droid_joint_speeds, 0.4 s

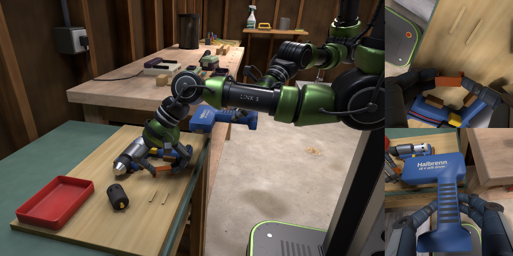R joints -54 -26 124 -2 -44 130, 349 22 892, 64 0 -77, 0 -100 0, 31, tips 0 -25 145, 12 23 145, -12 23 145. L joints -4 -2 95 -22 -59 -145, 512 228 791, 0 0 -100, 90 43 0, 37, tips 0 27 129, 12 -27 130, -12 -28 131. Torso joints 668. Base. Camera 315 736 1183, 21 -88 -44, -97 -24 2

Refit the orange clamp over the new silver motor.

[0.00, 0.00, 0.00, 0.00, 0.00, 0.00, 0.87, 0.000, 0.000, 0.000, 0.000, 0.000, 0.000, 0.000, 0.000, 0.000, -0.06, 0.13, 0.26, 0.16, -0.31, -0.31, 0.84, 0.000, 0.000, 0.000, 0.000, 0.000, 0.000, 0.000, 0.006, -0.001, 0.000, 0.000, 0.000, 0.000]
